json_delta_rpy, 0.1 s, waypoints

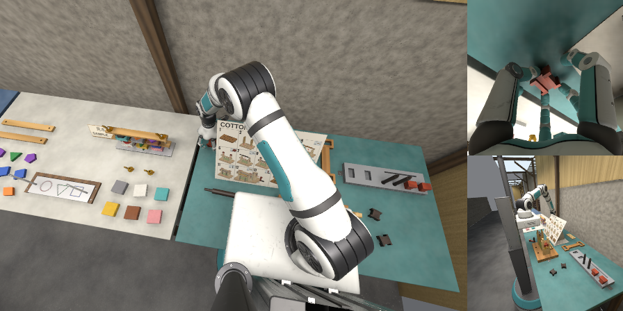R 486 388 824, -7 1 -100, -99 12 7, 47, tips 0 -27 147, 50 -17 147, 20 27 147, -20 27 148, -50 -16 147. Base. Camera 4 199 1723, 43 7 -90, 16 -99 0

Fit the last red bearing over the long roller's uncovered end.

{"arm": {"position": {"x": 0.0, "y": 0.0, "z": 0.1}, "grip": 0.25, "thumb": {"thumb_x": 0.0, "thumb_y": 3.0, "thumb_z": -0.7}, "index": {"index_x": 0.3, "index_y": -0.1, "index_z": 0.0}, "middle": {"middle_x": -3.1, "middle_y": -4.0, "middle_z": -0.5}, "ring": {"ring_x": 3.0, "ring_y": -4.5, "ring_z": -0.5}, "little": {"little_x": -0.3, "little_y": 0.0, "little_z": 0.0}}, "base": {"forward": -0.2, "left": 0.1, "turn_left": 0.0}}
